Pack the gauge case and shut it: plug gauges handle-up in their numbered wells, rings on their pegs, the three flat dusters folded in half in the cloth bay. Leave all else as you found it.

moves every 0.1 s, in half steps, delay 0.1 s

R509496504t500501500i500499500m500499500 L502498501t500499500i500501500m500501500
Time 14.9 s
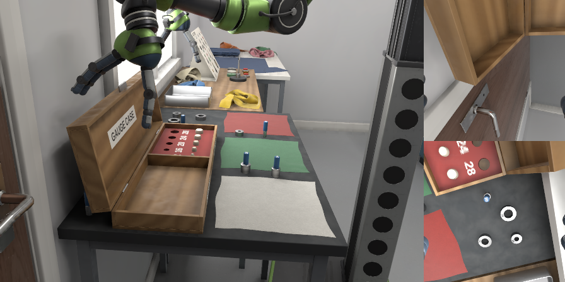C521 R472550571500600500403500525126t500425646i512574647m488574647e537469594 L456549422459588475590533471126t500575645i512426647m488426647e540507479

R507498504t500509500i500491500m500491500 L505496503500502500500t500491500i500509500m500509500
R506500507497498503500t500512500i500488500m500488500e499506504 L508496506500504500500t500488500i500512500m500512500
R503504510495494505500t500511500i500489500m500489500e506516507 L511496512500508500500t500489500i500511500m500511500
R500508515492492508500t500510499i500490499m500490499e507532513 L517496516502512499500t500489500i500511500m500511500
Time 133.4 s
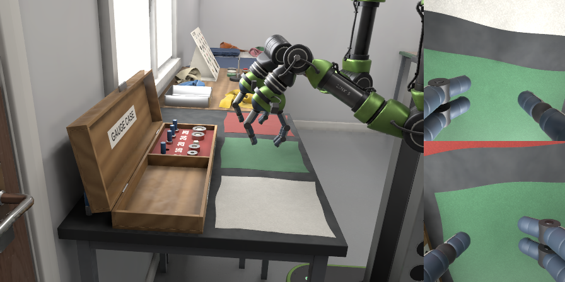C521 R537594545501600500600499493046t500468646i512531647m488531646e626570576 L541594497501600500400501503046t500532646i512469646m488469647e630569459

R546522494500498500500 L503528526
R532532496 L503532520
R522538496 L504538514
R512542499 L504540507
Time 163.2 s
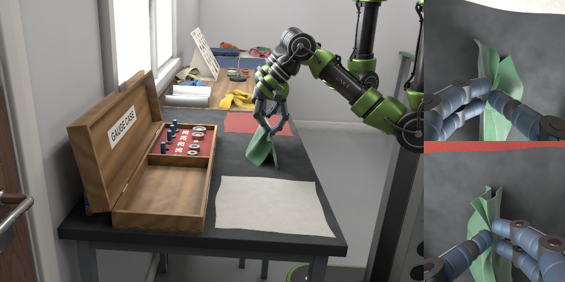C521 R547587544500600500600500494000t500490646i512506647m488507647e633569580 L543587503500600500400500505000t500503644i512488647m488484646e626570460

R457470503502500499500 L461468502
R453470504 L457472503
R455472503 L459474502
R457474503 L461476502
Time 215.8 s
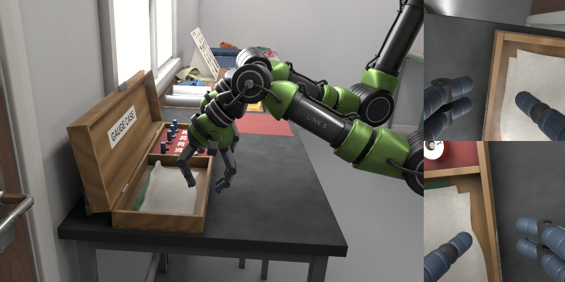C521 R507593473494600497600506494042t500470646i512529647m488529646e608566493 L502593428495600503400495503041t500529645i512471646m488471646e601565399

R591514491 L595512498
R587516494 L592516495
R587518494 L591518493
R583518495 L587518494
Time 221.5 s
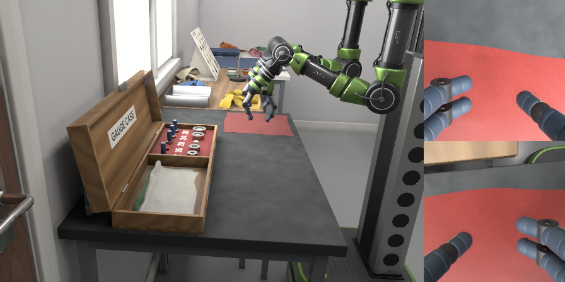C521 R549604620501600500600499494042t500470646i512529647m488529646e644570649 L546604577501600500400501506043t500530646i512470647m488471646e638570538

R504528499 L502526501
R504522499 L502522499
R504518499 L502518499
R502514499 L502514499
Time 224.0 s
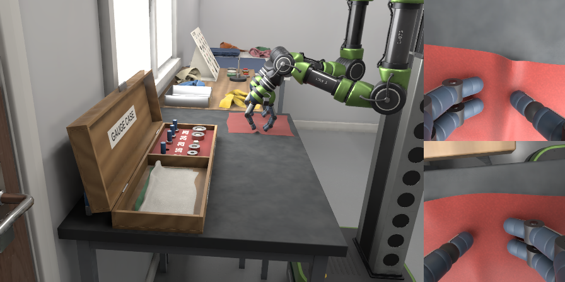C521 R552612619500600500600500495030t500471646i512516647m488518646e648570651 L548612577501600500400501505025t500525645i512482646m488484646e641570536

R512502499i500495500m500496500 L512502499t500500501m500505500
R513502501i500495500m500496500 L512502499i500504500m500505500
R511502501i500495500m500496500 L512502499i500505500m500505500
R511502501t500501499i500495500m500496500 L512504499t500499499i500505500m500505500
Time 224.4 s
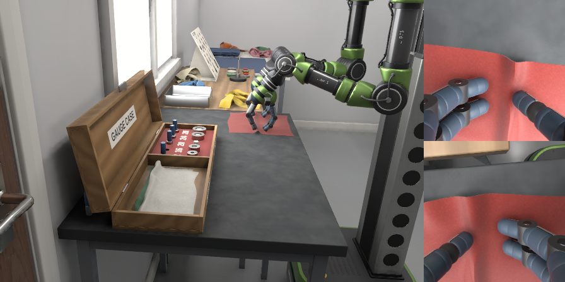C521 R553612619500600500600500495025t500470646i512511647m488514646e649570651 L550612577501600500400501505022t500527646i512486646m488489647e642570536

R511502501i500495500m500496500 L512504499t500498499i500505500m500505500
Ri500495500m500496500 Li500505500m500505500
R506502500t500501500i500495500m500496500 Lt500499500i500505500m500505500
Ri500495500m500496500 Li500505500m500505500
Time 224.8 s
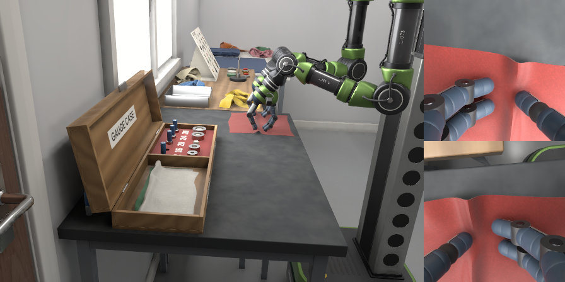C521 R554612619501600500600499495020t500470645i512506647m488510646e650570651 L551612577500600500400500505019t500529646i512491647m488494647e643570535

Rm500496500 Li500505500m500505500
Ri500496500m500495500 Li500505500
Ri500499499m500495500 Lt500496499i500501499m500502499
Rm500495500 Lt500492498i500503498m500504498
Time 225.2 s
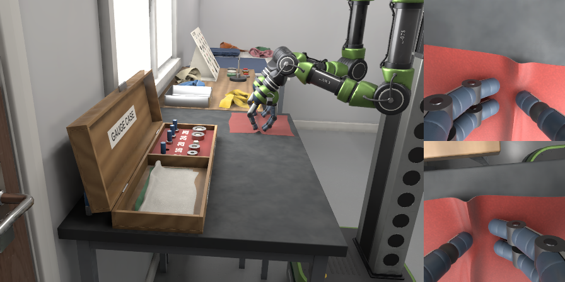C521 R555612619501600500600499495017t500470645i512503647m488506647e650570651 L551612577501600500400501505015t500530646i512497647m488499647e643570535

Rt500502500i500497499m500499500 Lt500489497i500504497m500506496
Rt500505499i500495498m500498498
Rt500508498i500492497m500496497 Li500503499m500503499
Lm500502500
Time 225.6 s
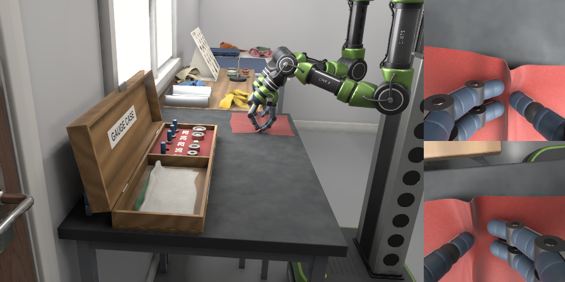C521 R555612619501600500600499495013t500472645i512502647m488502646e650570651 L551612577501600500400501505002t500522644i512501644m488504644e643570535

hold
Rt500503500m500498500 Lt500498500i500501500
Rm500498500 Li500502500
Rt500502500
Ri500499500 Lt500498500i500501500m500500499
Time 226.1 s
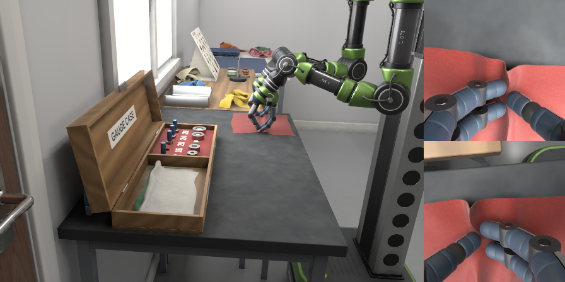C521 R555612619501600500600499495001t500479644i512495644m488497644e650570651 L551612577501600500400501505000t500520644i512503644m488505644e643570535

Rt500501500i500508502m500508502 Lt500499500i500492501m500492501
Rt500498501i500520503m500519503 Lt500502501i500481502m500479502
Rt500497502i500521502m500522502 Lt500504502i500478502m500479502
Ri500523501m500521501 Lt500505502i500480502m500479502
Rt500497501i500519500m500517500 Li500486501m500486501
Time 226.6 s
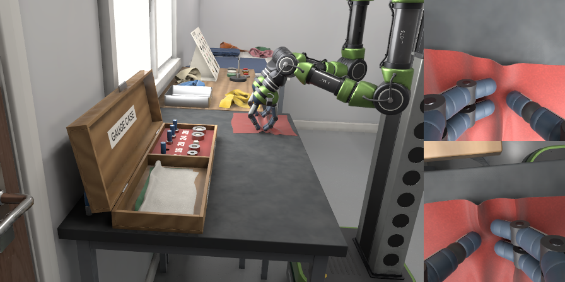C521 R554612619501600500600499495014t500478645i512509646m488510646e650570651 L551612577501600500400501505014t500521644i512490646m488490646e643570535

Ri500511500m500513500 Lt500505501i500490500m500492500
Ri500507500m500509500 Li500492500m500495500
Rt500497501i500504501m500506501 Lt500505501
Rt500500501i500502501m500504501 Li500500501m500499500
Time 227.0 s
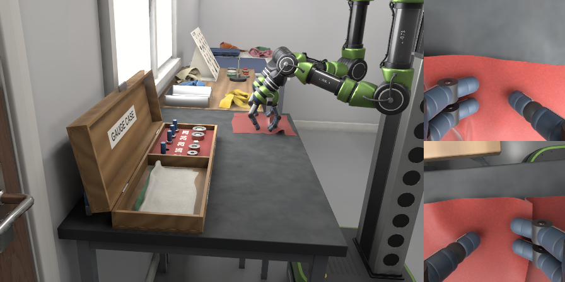C521 R555612619501600500600499495030t500478645i512524646m488525645e650570651 L551612577501600500400501505029t500522645i512476646m488477646e643570535

Rt500504499i500497500m500496500 Li500499500
Rt500507498i500494499m500493499 Lt500498500i500502500m500502500
Lt500494498i500504499m500504499
Rt500495501i500499501m500497501 Lt500493498i500505499m500505499
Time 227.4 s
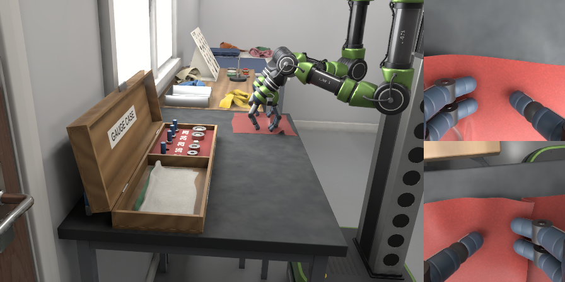C521 R555612619501600500600499495022t500483644i512522646m488523645e650570651 L551612577501600500400501505029t500522645i512475646m488478646e643570535

Ri500501501
Lt500498500i500503500m500501500
Ri500502501 Lt500501501
hold
R502500499t500496501i500504501m500502501 L500498500
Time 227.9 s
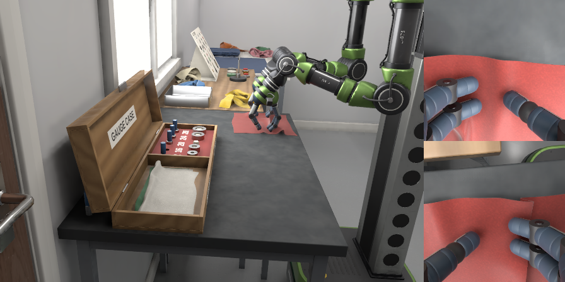C521 R555612619501600500600499495028t500477645i512522647m488522647e650570651 L551612577501600500400501505022t500518644i512476646m488481645e643570535

R502496499m500503501 L500496500t500504501i500500501m500497501
R502494499t500495500 L502492501t500508501i500498500m500494501
R504492499i500504500m500504500 L508492500t500510501i500497500m500493501
R508492500t500498500i500501500m500501500 L514492498i500497500
R510494499t500501500i500499499 L518496497
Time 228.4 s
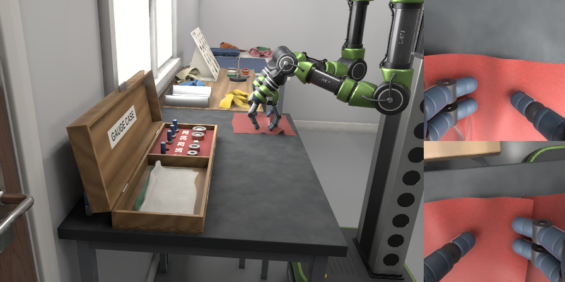C521 R555611619501600500600499495036t500473645i512526647m488525647e650570651 L551611577501600500400501505034t500526645i512475646m488475646e643570535

R510498499 L518498499
R510498499 L518498499m500499500
R508500500t500501500 L516498500
hold
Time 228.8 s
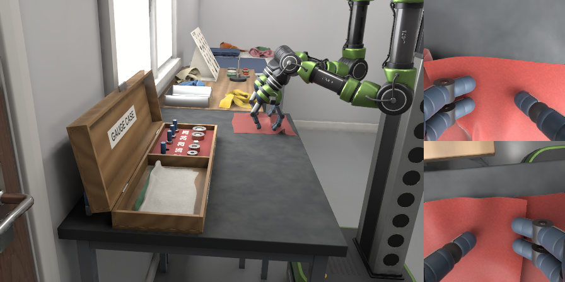C521 R556611619501600500600499495034t500474646i512525646m488525647e651570652 L554611577501600500400501505038t500528645i512473647m488474647e645570534

R504500499
hold
L502500499
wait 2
L502500499
R502502499 L502502499
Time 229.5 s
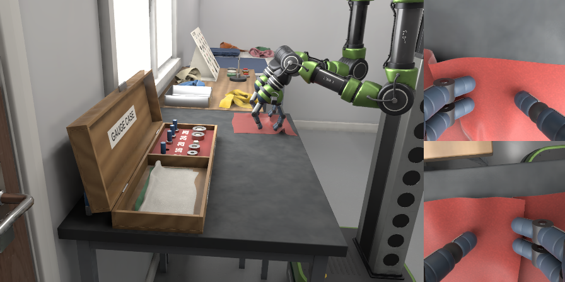C521 R556611619501600500600499495033t500474646i512525646m488525647e651570652 L555611577501600500400501505038t500528645i512473647m488473647e646569533

R502504499499500498500 L502504499
L502506499
R502504501
R502504501 L502504501
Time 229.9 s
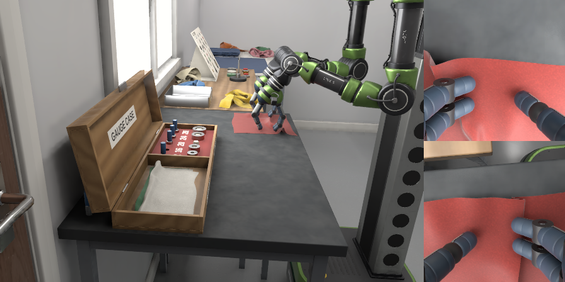C521 R556611619502600500600498495033t500474646i512525646m488525647e651570652 L555611577501600500400501505038t500528645i512473647m488473647e646569533

hold
R502502499
Rm500500499 L502502499
hold
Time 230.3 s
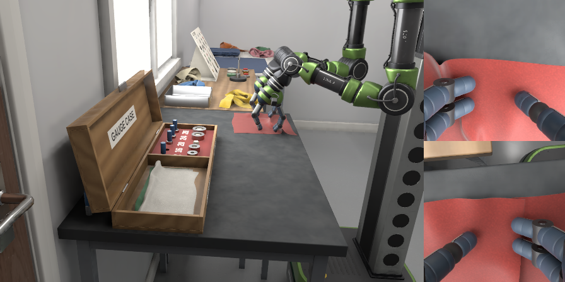C521 R557612619502600500600498495033t500474646i512525646m488525647e651570652 L555612577501600500400501505038t500528645i512473647m488473647e646569533

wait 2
R504502501t500502500i500498500m500498500 L504502501t500498500i500502500m500502500
R506502500t500505500i500496500m500496500 L506502500t500495500i500505500m500505500
R510502499 L510502499
R512502499t500505500i500496501m500496501 L510502499t500495500i500505500m500505500
R512502499t500505500i500496501m500496501 L512502499t500495500i500505500m500505500
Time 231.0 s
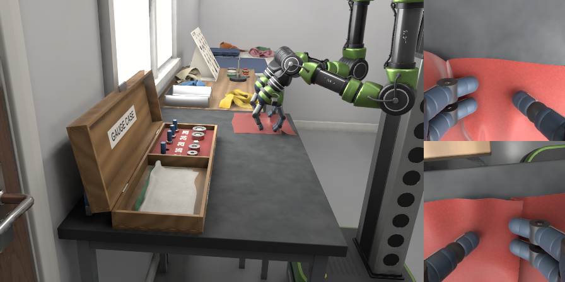C521 R557612619502600500600498495027t500477646i512522646m488521646e652570652 L556612577501600500400501505032t500526646i512477647m488477647e646569533

R510502499t500506500i500496500m500496500 L512502499t500495500i500505500m500505500
R510502499t500506500i500495500m500495500 L512502499t500495500i500505500m500505500
R510502499t500506500i500495500m500495500 L512502499t500494500i500505500m500505500
R510502499t500506499i500495500m500495500 L512502499t500494500i500505500m500505500
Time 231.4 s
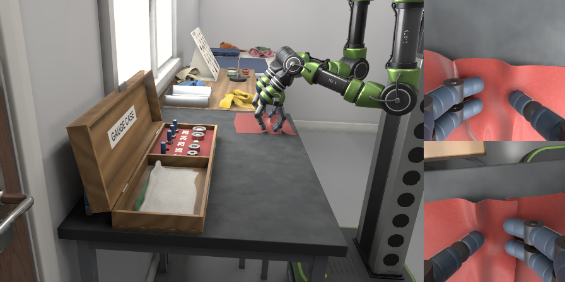C521 R558612619502600500600498495017t500482646i512516647m488516647e653569653 L557612577501600500400501505022t500522646i512483647m488483647e647569532

R512504499t500507499i500495500m500495500 L512502497t500494500i500505500m500505500
R512504499t500507500i500495500m500495500 L512504497t500493499i500505500m500505500
R510502499t500505500i500495500m500495500 L512504497t500493499i500505500m500505500
R510502499t500505500i500495500m500495500 L512504499t500493499i500505500m500505500
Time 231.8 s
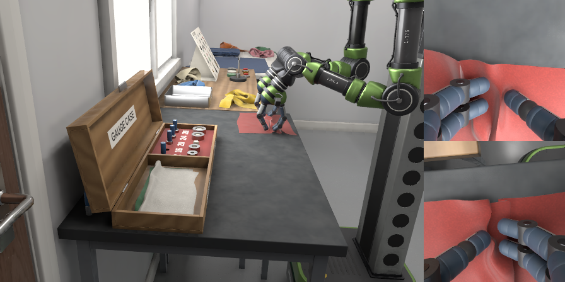C521 R560612619502600500600498495005t500488646i512511646m488511647e654569653 L558612576501600500400501505013t500517646i512488647m488488647e648569532

R510502499t500506499i500495500m500495500 L512502499t500494500i500505500m500505500
R510504499t500506500i500495500m500494500 L512502499t500495500i500505500m500505500
R510504499t500506500i500495500m500494500 L510502497t500495500i500505500m500505500
R512504499t500501499i500495500m500493499 L512504497t500494500i500505500m500505500
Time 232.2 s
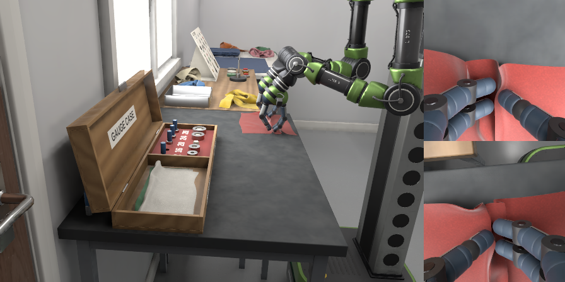C521 R561611619501600500600499495000t500491647i512507647m488507648e655569654 L560612576501600500400501505002t500512646i512493647m488493647e649569531

Ri500495500 L512504499t500494500i500506500m500506500
R515506500t500508497i500498499m500495498 L514504498t500493499
Rt500512496i500497498m500494497 L514506498t500491498
R512504499t500515495i500496497m500493496 Lt500493497i500504498m500504498
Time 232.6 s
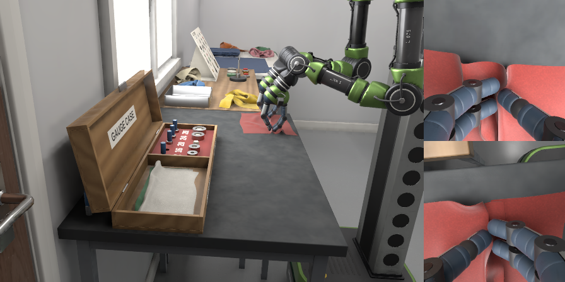C521 R562611619501600500600499495000t500489647i512503647m488504648e655569654 L560611576500600500400500505000t500511648i512496648m488497648e650569530

L510506497t500489496i500507497m500507497
Lt500486494i500509496m500509496
hold
R504504501
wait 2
R504502501t500512495 L506504498t500486494i500509496
Rm500491496 L506502498m500509496
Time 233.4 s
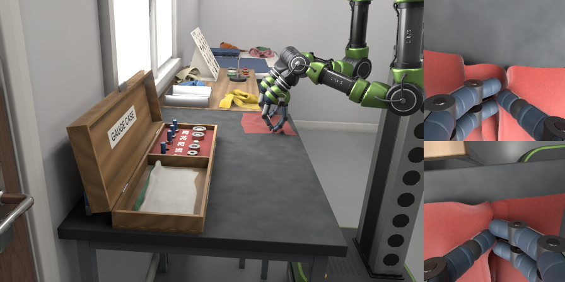C521 R562611619502600500600498495000t500492646i512504646m488505647e656569655 L561611576501600500400501505000t500511647i512498647m488498647e651569530

R504500501 L506500498
R504498501i500494497 L504498499
R504494501 L504496499
R504492501 L502494499
R502492501 L502492499
R502490501 L502490499
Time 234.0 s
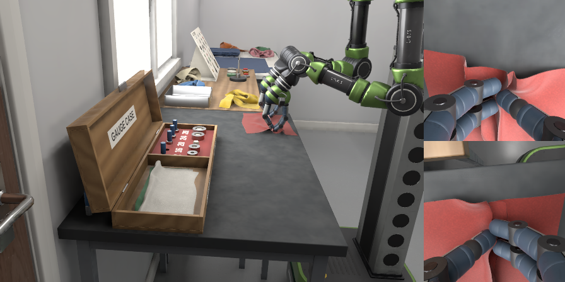C521 R563611619502600500600498495000t500493646i512504646m488505647e656569655 L562611576501600500400501505000t500510647i512498647m488498647e650569530

R500490500 L500488500
R500488500 L499488498
R500486500 L498486499
R500484500 L498486499
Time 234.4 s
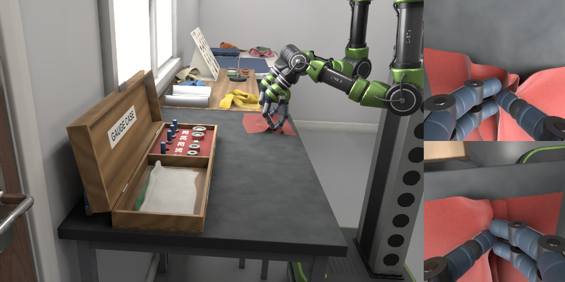C521 R563609619502600500600498495000t500493646i512504646m488505647e656569654 L562609576501600500400501505000t500510647i512498647m488498647e650569530

R500482500 L498482501
R500482500 L498482501
R500482500 L498480501
R498482501 L498482499
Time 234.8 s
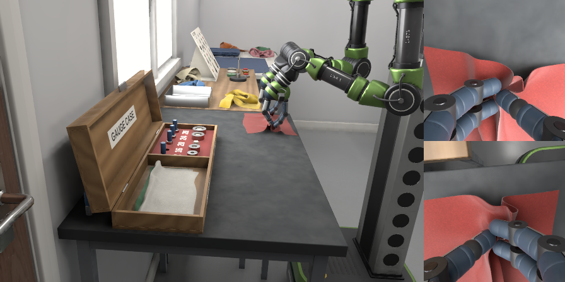C521 R562607619502600500600498495000t500493646i512504646m488505647e655569654 L561607576501600500400501505000t500510647i512498647m488498647e649569531

R498482501 L498482499
R501482502 L498484499
R501484502 L498484501
R501486502 L498486501
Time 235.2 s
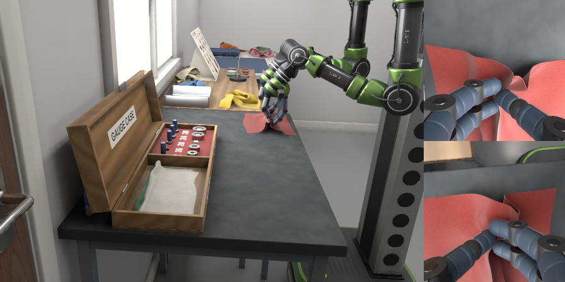C521 R562604619502600500600498495000t500493646i512504646m488505647e654569654 L560604576501600500400501505000t500510647i512498647m488498647e648569531

R500490500
L500494500
hold
hold
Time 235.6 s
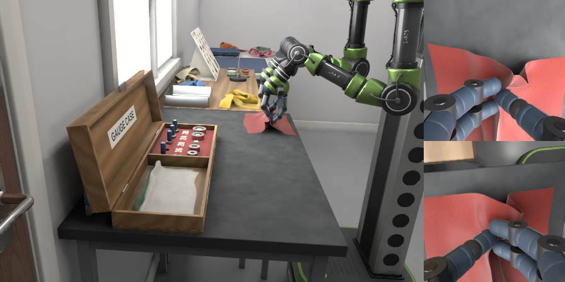C521 R562602619502600500600498495000t500493646i512504646m488505647e653569653 L560603576501600500400501505000t500510647i512498647m488498647e647569532

hold
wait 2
R501492502 L502492499
R501486502 L499486498
R498478501 L498478499
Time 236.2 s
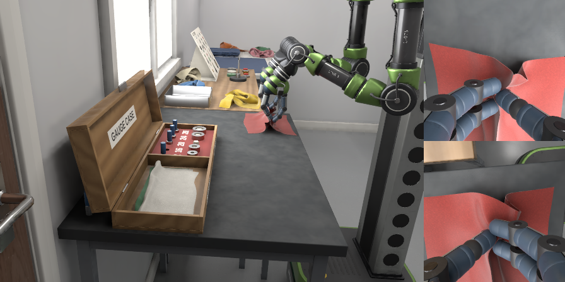C521 R562602619502600500600498495000t500493646i512504646m488505647e653569653 L560602576501600500400501505000t500510647i512498647m488498647e647569532

R498472501 L498472499
R496464501 L498464501
R494460502 L496460501
R492458500 L494458500
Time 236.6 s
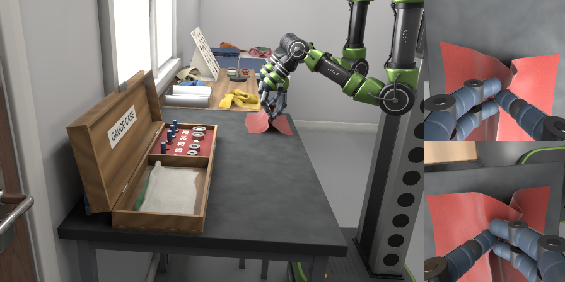C521 R561598619502600500600498495000t500493646i512504646m488505647e652570652 L559598576501600500400501505000t500510647i512498647m488498647e646569533

R492458500500502500500 L492458500
R488458501 L490458501
R486458502 L486458502
R482458503 L482458501
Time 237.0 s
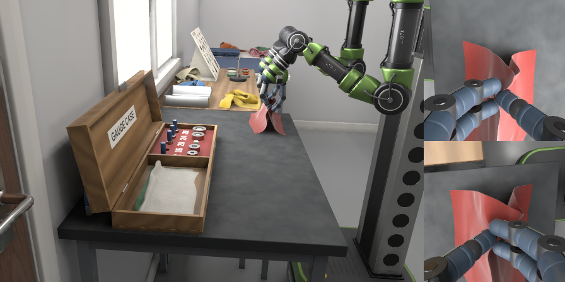C521 R559592619502600500600498494000t500493646i512504646m488505647e648570651 L557592576501600500400501505000t500510647i512498647m488498647e643570535

R478458502 L477458500
R474460503 L473460501
R469462502 L471462501
R468466502 L468466502
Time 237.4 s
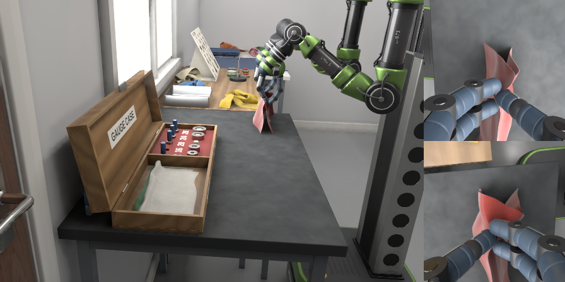C521 R556585619502600500600498494000t500493646i512504646m488505647e642570648 L554585577501600500400501505000t500510647i512498647m488498647e637570538

R464468503 L465470501
R460474504 L461474502
R458478505 L457478503
R455484503 L455484503
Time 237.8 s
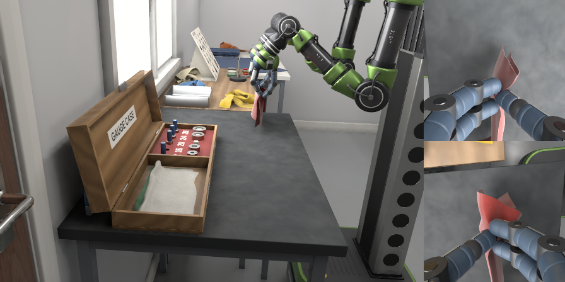C521 R550580619502600500600498494000t500493646i512504646m488505647e634569645 L548580577501600500400501505000t500510647i512498647m488498647e630570542

R455488503 L455488501
R457492503 L455492501
R459494502 L459494502
R464496503 L463496501
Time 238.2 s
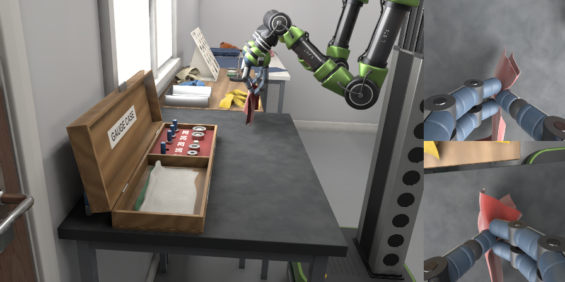C521 R542578620502600500600498494000t500493646i512504646m488505647e627568643 L540578577501600500400501505000t500510647i512498647m488498647e623569545

R470496504 L469496502
R476496502 L478496502
R484498502 L484496502
L492498500
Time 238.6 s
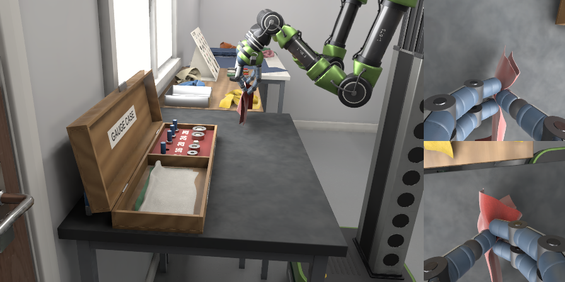C521 R536578620502600500600498494000t500493646i512504646m488505647e622567642 L535578578502600500400502505000t500510647i512498647m488498647e618568547

R498498501
hold
hold
hold
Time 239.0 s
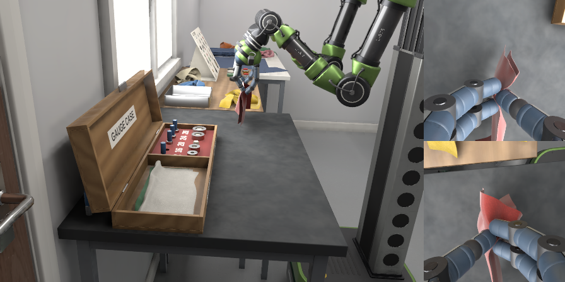C521 R535577620502600500600498494000t500493646i512504646m488505647e622567642 L533577578501600500400501505000t500510647i512498647m488498647e617567547

hold
hold
hold
hold
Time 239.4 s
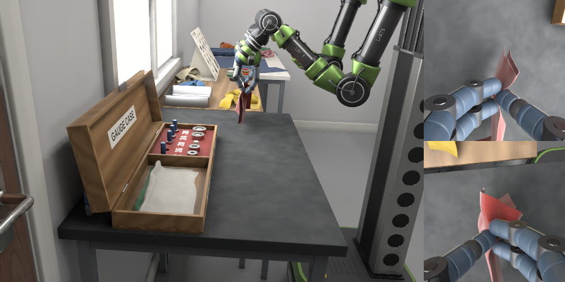C521 R535577620502600500600498494000t500493646i512504646m488505647e622567642 L533577578501600500400501505000t500510647i512498647m488498647e617567547

hold
B500501500
B500506500
B500513500
